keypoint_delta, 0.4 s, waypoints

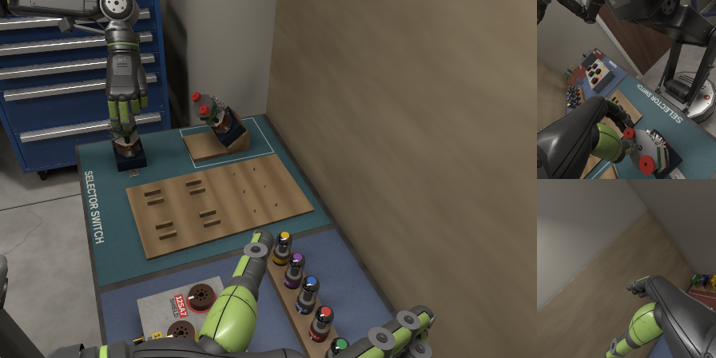R 65 248 162, 56 14 82, 83 -6 -55, 96, tips 15 -12 123, 21 106 124, 4 106 125, -13 107 122, -28 104 102. L -256 557 735, 0 100 0, -19 0 98, 14, tips 15 -33 124, 24 -62 125, 6 -62 125, -10 -43 56, -22 -42 51. Base. Camera 684, 6 69 72, 100 -9 0

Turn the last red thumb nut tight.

R500500500500500499500500499 L501501500518499482482499516t500486496i499508497m500507498r499500499l500500500 B500500500
